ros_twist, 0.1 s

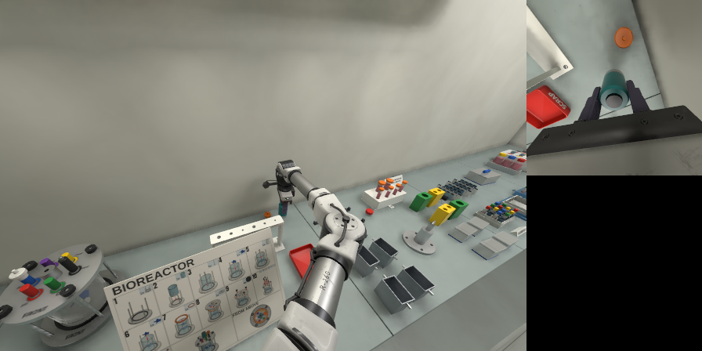R 801 -333 94, 0 -1 -100, 97 -23 0, 43. Base. Camera 253 -31 699, 78 -28 -56, -34 -94 0

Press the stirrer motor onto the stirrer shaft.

twist: {linear: {x: -0.039, y: 0.237, z: 0.094}, angular: {x: 0.00, y: 0.00, z: 0.00}}
gripper: {position: 0.033}
cmd_vel: {linear: {x: 0.000, y: 0.000}, angular: {z: 0.00}}
